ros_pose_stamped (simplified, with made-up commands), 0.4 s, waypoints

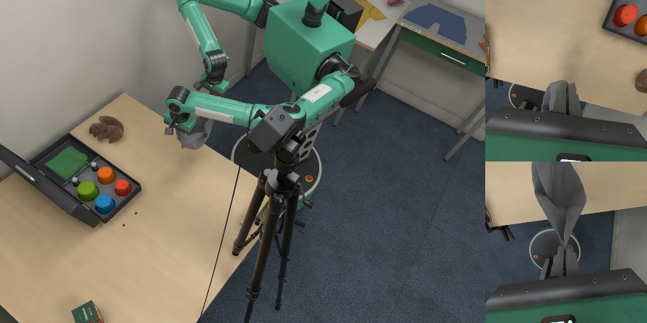R 493 -27 308, -1 0 -100, 37 -93 0, 2. L 699 63 301, -2 -2 -100, 45 -89 1, 2. Base. Camera 1129 855 1418, -41 -42 -81, -81 58 11
right_pose: {position: {x: 0.4934, y: -0.0274, z: 0.3079}, orientation: {x: -0.982, y: -0.188, z: 0.003, w: 0.000}}
right_gripper: {position: 0.0019}
left_pose: {position: {x: 0.6992, y: 0.0627, z: 0.3006}, orientation: {x: 0.973, y: 0.231, z: -0.011, w: 0.009}}
left_gripper: {position: 0.0019}
base: {forward: 0.0000, left: 0.0000, turn_left: 0.000}

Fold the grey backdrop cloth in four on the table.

right_pose: {position: {x: 0.4855, y: -0.0227, z: 0.2973}, orientation: {x: -0.986, y: -0.165, z: 0.000, w: -0.002}}
right_gripper: {position: 0.0000}
left_pose: {position: {x: 0.6999, y: 0.0559, z: 0.2980}, orientation: {x: 0.985, y: 0.170, z: -0.003, w: -0.002}}
left_gripper: {position: 0.0000}
base: {forward: -0.0001, left: 0.0002, turn_left: 0.000}
